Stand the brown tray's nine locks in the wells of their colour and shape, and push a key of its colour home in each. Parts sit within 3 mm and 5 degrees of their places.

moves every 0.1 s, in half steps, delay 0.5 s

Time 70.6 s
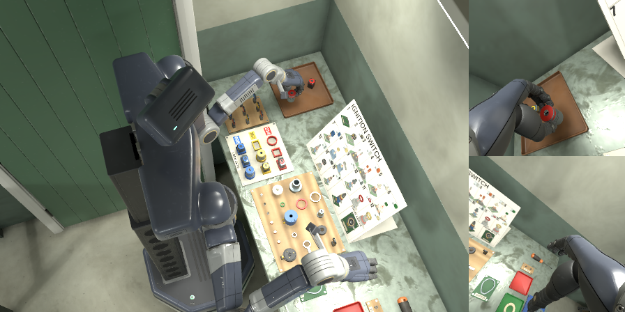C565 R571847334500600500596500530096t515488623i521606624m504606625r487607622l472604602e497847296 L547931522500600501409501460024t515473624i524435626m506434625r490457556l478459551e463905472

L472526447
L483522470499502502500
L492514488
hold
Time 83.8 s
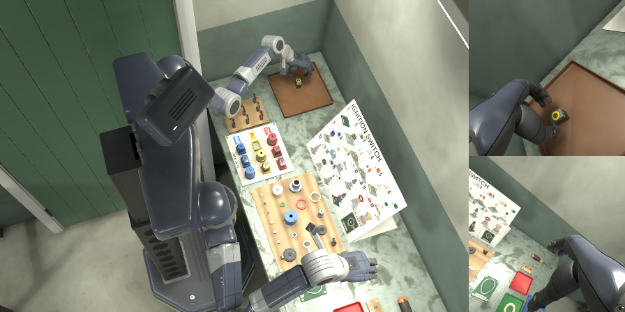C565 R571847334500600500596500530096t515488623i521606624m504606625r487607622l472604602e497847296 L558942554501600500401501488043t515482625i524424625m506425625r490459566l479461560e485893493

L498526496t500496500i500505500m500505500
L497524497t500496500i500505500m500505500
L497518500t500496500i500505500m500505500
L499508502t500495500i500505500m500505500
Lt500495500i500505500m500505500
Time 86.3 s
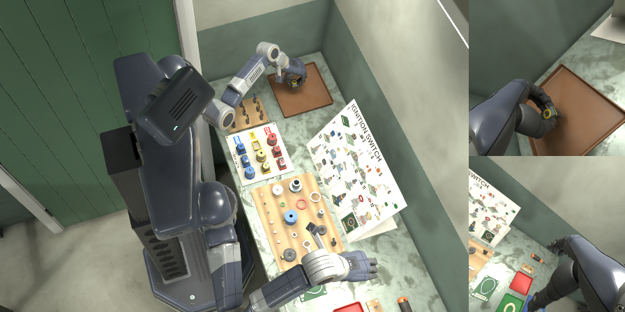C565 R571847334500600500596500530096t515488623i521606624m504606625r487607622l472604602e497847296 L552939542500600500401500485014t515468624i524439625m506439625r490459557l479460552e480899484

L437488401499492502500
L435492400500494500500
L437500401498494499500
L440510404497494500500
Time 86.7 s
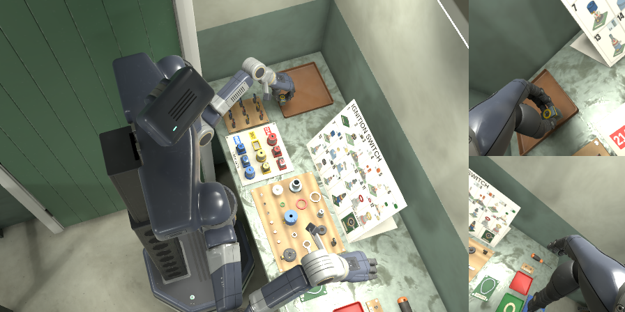C565 R571847334500600500596500530096t515488623i521606624m504606625r487607622l472604602e497847296 L537933518500600501402500480014t515468624i524439625m506439625r490457556l478458551e455906468

L448522419499494502500
L463538442500494500500
L479544466498494499500
L489540488
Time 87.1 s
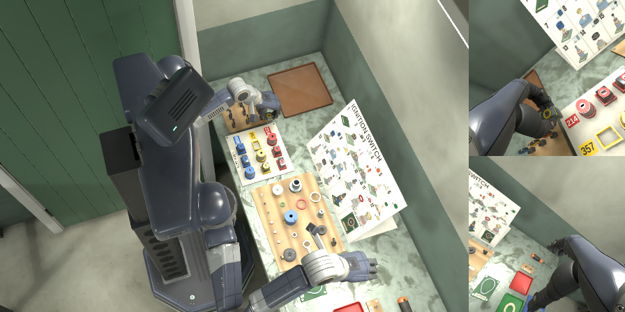C565 R571847334500600500596500530096t515488623i521606624m504606625r487607622l472604602e497847296 L525931498500600501403500475014t515468624i524439625m506439625r490456556l478458551e436905463

L496528499499498502500
L499514502
hold
hold
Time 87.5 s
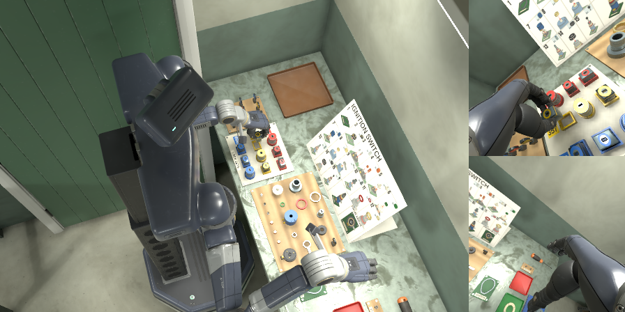C565 R571847334500600500596500530096t515488623i521606624m504606625r487607622l472604602e497847296 L515938482500600501404500470014t515468624i524439625m506439625r490456556l478458551e415897461

L496498502
L496500502501502498500
L497504500504502498500
L499508502504502498500
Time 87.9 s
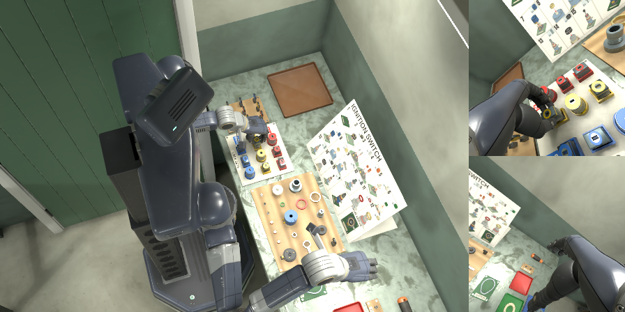C565 R571847334500600500596500530096t515488623i521606624m504606625r487607622l472604602e497847296 L515943481500600500405500469014t515468624i524439625m506439625r490456556l478458551e413896460

L499510502
L497514500
L499516502
L499514502
L497514500
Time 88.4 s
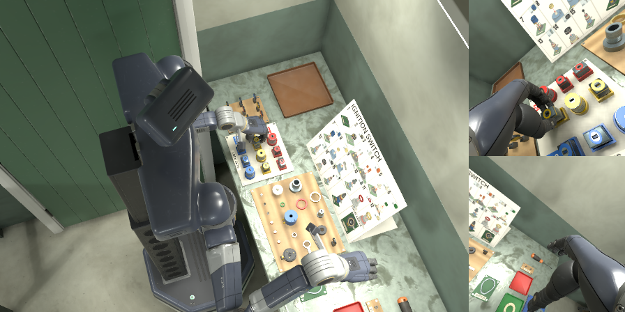C565 R571847334500600500596500530096t515488623i521606624m504606625r487607622l472604602e497847296 L514943481500600501405501470014t515468624i524439625m506439625r490456556l478458551e412895460

L497510500
hold
hold
hold
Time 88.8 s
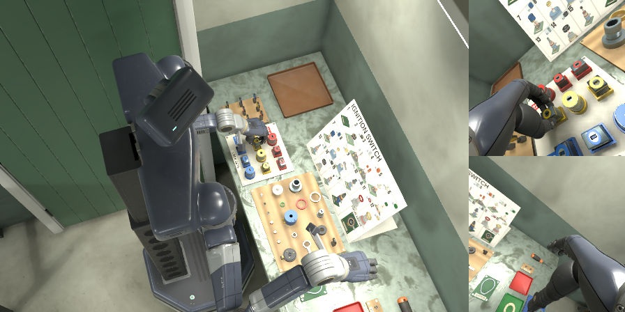C565 R571847334500600500596500530096t515488623i521606624m504606625r487607622l472604602e497847296 L515946481501600502405501470014t515468624i524439625m506439625r490456556l478458551e412895460

Lt501485495i499507498m500507497
L499498502t500501500i500501500m500501500
Lt500501500i500499500m500499500
L497496500t500502500i500497500m500497500
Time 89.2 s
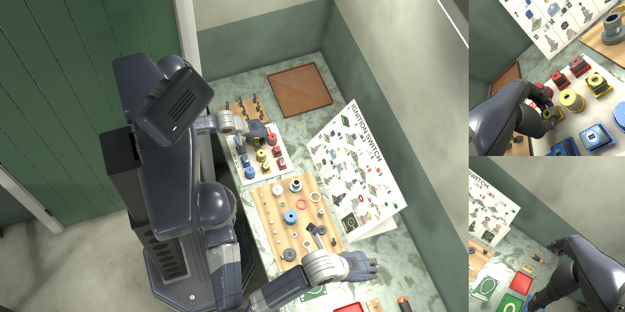C565 R571847334500600500596500530096t515488623i521606624m504606625r487607622l472604602e497847296 L515948481501600502405501470015t515469624i524439625m506439625r490456556l478458551e412895460

L496494502t500502500i500496500m500496500
L496492502t500504500i500495500m500495500r500501502l500501501
L499482502t500503500i500497500r500504504l501503503
L497470503r500501504l500501504
L494466513r500502504l500501503
L488468529r500500506l501501506
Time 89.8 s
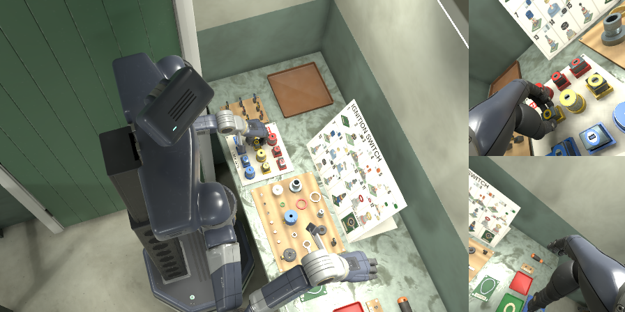C565 R571847334500600500596500530096t515488623i521606624m504606625r487607622l472604602e497847296 L515948481501600502405501470020t515471625i524436626m506437626r490456556l478458551e412895460

L479474558
L472482582499498502500
L469490592r500500502
L470498587
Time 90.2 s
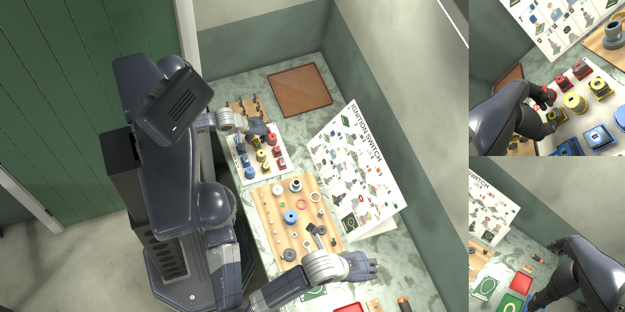C565 R571847334500600500596500530096t515488623i521606624m504606625r487607622l472604602e497847296 L514943482501600502405501470027t515474625i524433626m506432626r490459560l478460554e412895460

L477510564498500499500
L485520540
L492528519
L496530505499498502500
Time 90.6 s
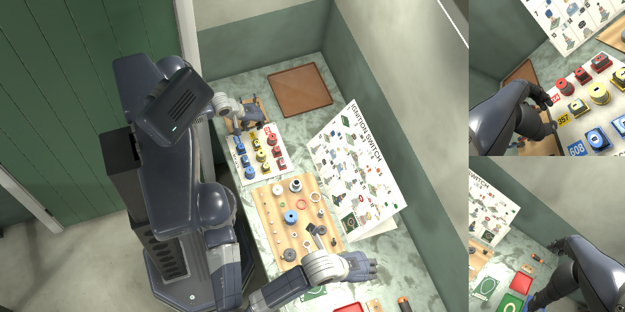C565 R571847334500600500596500530096t515488623i521606624m504606625r487607622l472604602e497847296 L510938495500600502405501470027t515474625i524433626m506432626r490459565l479461559e413896459

L497520500
L499506502500500500500
hold
L497500500
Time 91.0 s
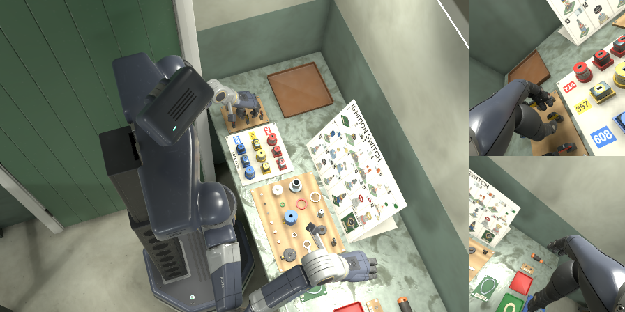C565 R571847334500600500596500530096t515488623i521606624m504606625r487607622l472604602e497847296 L506941508501600501405501470027t515474625i524433626m506432626r490460566l479461559e416897459

Lt500495500i500505500m500505500
Lt500494500i500506500m500506500
L497498503t500494500i500506500m500506500
Lt500495500i500506500m500506500
L499502502t500495500i500506500m500506500
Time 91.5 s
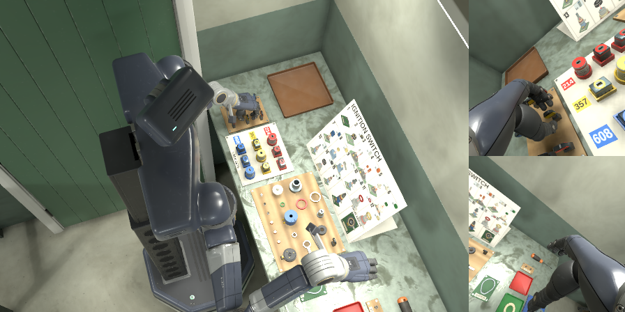C565 R571847334500600500596500530096t515488623i521606624m504606625r487607622l472604602e497847296 L506944508500600500405500469027t515474625i524433626m506432626r490460566l479461559e416897459

Lt500495500i500506500m500506500
Lt500495500i500506500m500506500
Lt500495500i500506500m500506500
Lt500497499i499502499m500502499
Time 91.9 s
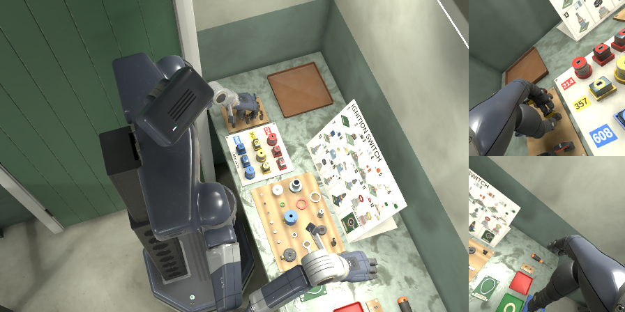C565 R571847334500600500596500530096t515488623i521606624m504606625r487607622l472604602e497847296 L506944508500600500405500469013t515468625i524440626m506439626r490460566l479461559e416898459

Lt501493497i498503498m500503497r500500499l500500499
Lt501488495i498505496m500504496r500500497l500500497
Lt501487495i499504497m500505497l501500497
Lt501488496i499505497r500500497
